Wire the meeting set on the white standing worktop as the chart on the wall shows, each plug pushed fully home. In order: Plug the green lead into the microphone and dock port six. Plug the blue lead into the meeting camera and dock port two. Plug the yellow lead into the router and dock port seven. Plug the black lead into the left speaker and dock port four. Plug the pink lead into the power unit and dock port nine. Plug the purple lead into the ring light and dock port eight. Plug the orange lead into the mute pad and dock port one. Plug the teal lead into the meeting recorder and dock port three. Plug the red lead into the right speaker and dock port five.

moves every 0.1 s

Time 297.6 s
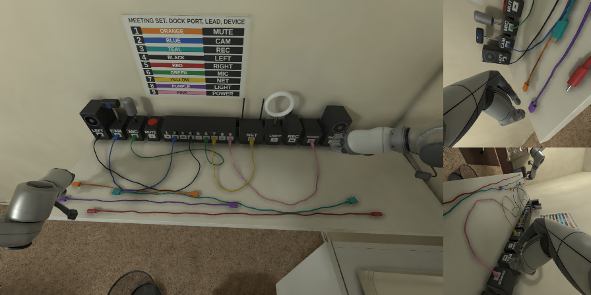C547 R595618356503577564400500504008t516533634i517568635m507547580r489543571e655541253 L365650333436577503495500400004t516464635i517435636m507453580r489456571e349552258 E500547

hold
L500500499500500500500
hold
hold
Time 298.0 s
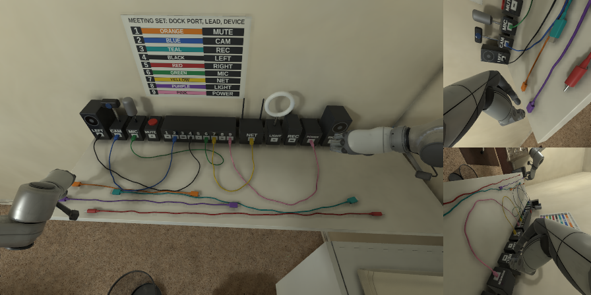C547 R595618356503577564400500504008t516533634i517568635m507547580r489543571e655541253 L365650332436577503496500400004t516464635i517435636m507453580r489456571e349552259 E500547

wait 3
R501500499 L501499500
hold
L501499499
R500499498
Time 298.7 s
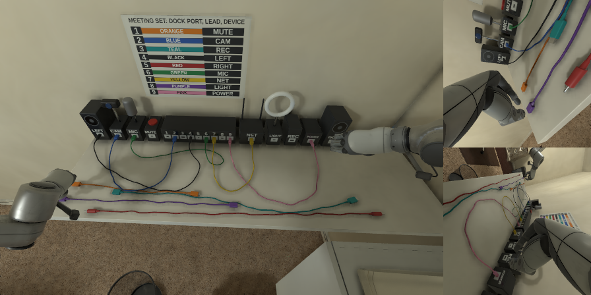C547 R595618356503577564400500504008t516533634i517568635m507547580r489543571e655541253 L365650333436577503496500400004t516464635i517435636m507453580r489456571e349553259 E500547

hold
hold
R498500499499500501500
R494502499497500502500
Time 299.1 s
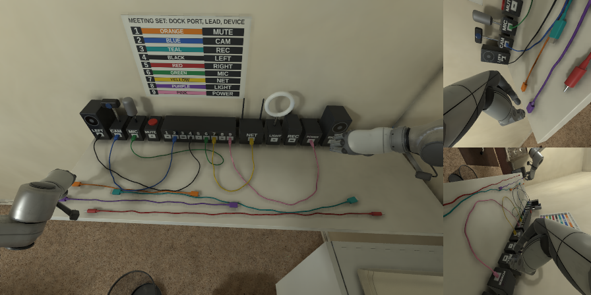C547 R594618355502577563400499504008t516533634i517568635m507547580r489543571e655541253 L365650333436577503496500400004t516464635i517435636m507453580r489456571e349553259 E500547

R487504498495501504500
R479506497492502506500e498510515
R470508496488502507500e497513521
R462509496485502508500e495515527
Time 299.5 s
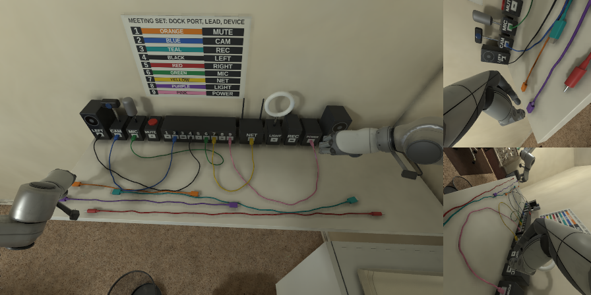C547 R584622354497585552401492507008t516533634i517568635m507547580r489543571e654545259 L365650333436577503496500400004t516464635i517435636m507453580r489456571e349553259 E500547

R454510494481503509500e493521532
R448509491478504509500e489521538
R442508488476504508500e486519542
R438506484474503505500e481516548
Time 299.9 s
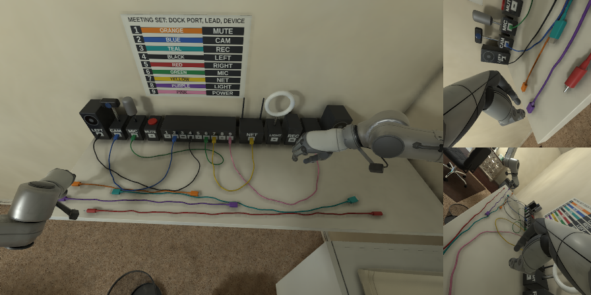C547 R562626349488597523403484517008t516533634i517568635m507547580r489543571e650552273 L365650333436577503496500400004t516464635i517435636m507453580r489456571e349552259 E500547

R435504481472504502500e475513553
R434502478471505498500e468510557
R435500474471505493500e462505559
R438497471473506489500e455500559
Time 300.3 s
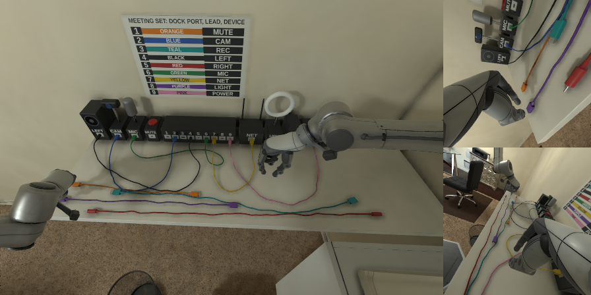C547 R535628338495598482404500527008t516533634i517568635m507547580r489543571e638556295 L365650332436577503496500400004t516464635i517435636m507453580r489456571e349552259 E500547

R443496469476508484500e450492557
R449496468480510479500e443484556
R456496469485512474500e438477551
R463497472490514471500e431473546
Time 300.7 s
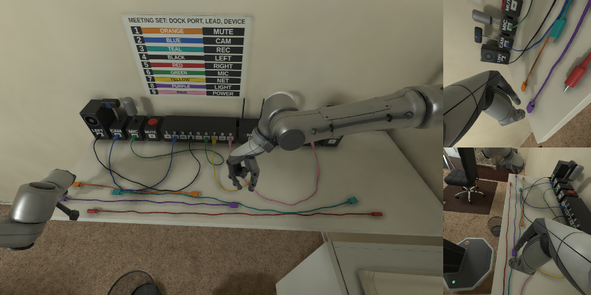C547 R516626324520588456415538537008t516533634i517568635m507547580r489543571e615550317 L365651332436577503496500400004t516464635i517435636m507453580r489456571e349553258 E500547

R471497475497516470500e428468538
R478498480504518470500e427464529
R485498485510519470500e427462521
R491497490516519472500e428464514
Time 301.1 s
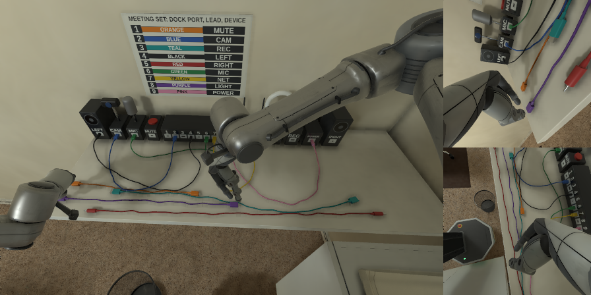C547 R509625317544577453451564559008t516533634i517568635m507547580r489543571e586535330 L365650332436577503496500400004t516464635i517435636m507453580r489456571e349552258 E500547

R495495496521518475500e430465507
R498495501524517478500e431465500
R500493506527515482500e435468494
R501491509528513485500e441471490
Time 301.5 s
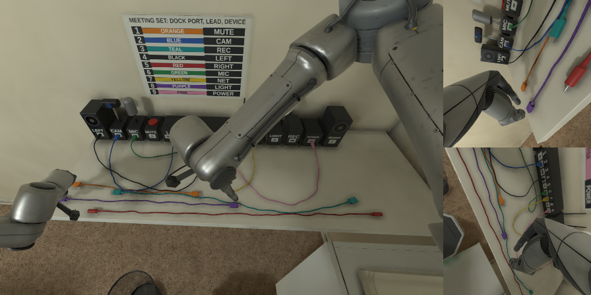C547 R509623319557576468485548587008t516533634i517568635m507547580r489543571e559522330 L366651332436577503496500400004t516464635i517435636m507453580r489456571e350553259 E500547

R502489510528511489500e447476487
R502488511526509491500e453480486
R502488510523507494500e460484486
R501489509520505496500e467488487
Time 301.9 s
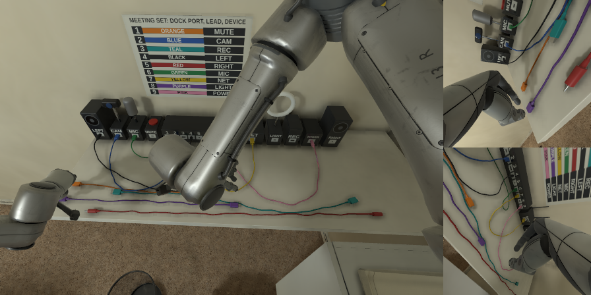C547 R509619325563577488501515599008t516533634i517568635m507547580r489543571e540512325 L366651332436577503496500400004t516464635i517435636m507453580r489456571e350553259 E500547

R501491507516503497500e475493490
R501493505512502498500e482497493
R501496503507501499500e488497495
Re495499498
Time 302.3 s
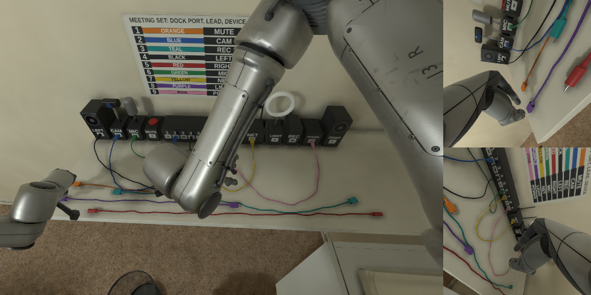C547 R509616328564577497504500600008t516533634i517568635m507547580r489543571e532509321 L366650332436577503496500400004t516464635i517435636m507453580r489456571e350552259 E500547

R501499499
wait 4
R502500499
hold
hold
R502499498
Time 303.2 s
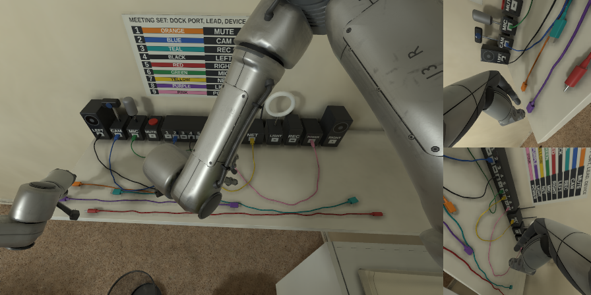C547 R509616328564576497504500600008t516533634i517568635m507547580r489543571e532509321 L366650332436577503496500400004t516464635i517435636m507453580r489456571e350552259 E500547

hold
R501500499
R501509499
R501520499
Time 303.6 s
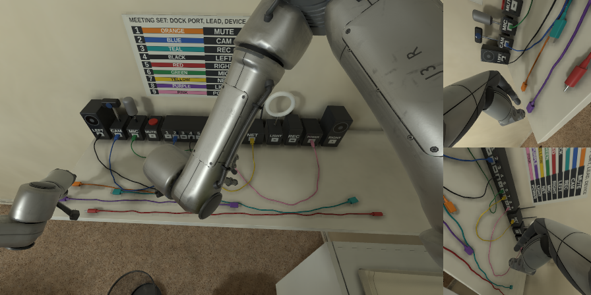C547 R509618328564576497504500600008t516533634i517568635m507547580r489543571e531510322 L366650332436577503496500400004t516464635i517435636m507453580r489456571e350552259 E500547

R501532499
R502540499
R502545499501500501500
R501544498e499550513
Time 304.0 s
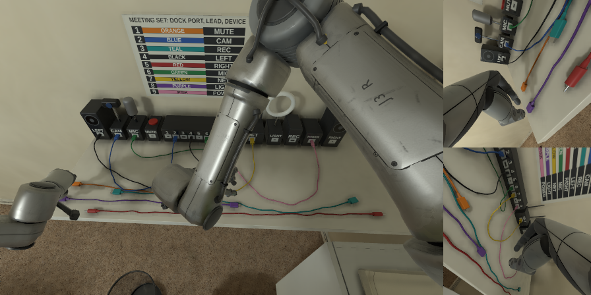C547 R510633328565576497504500600008t516533634i517568635m507547580r489543571e527524325 L366650332436577503496500400004t516464635i517435636m507453580r489456571e350552259 E500547

R501537498e503546511
R502529499
R502521499
R501514498
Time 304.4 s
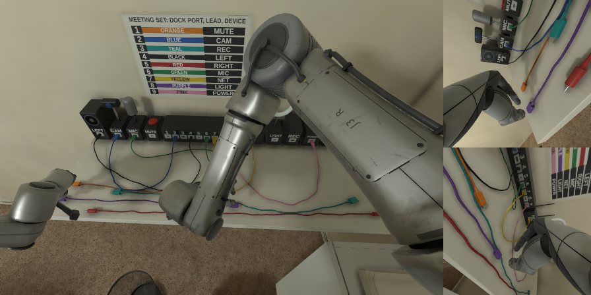C547 R510646328564576497504500600008t516533634i517568635m507547580r489543571e527538328 L366650332436577503496500400004t516464635i517435636m507453580r489456571e349552258 E500547

R501509499
R501507499 L501499499
hold
hold
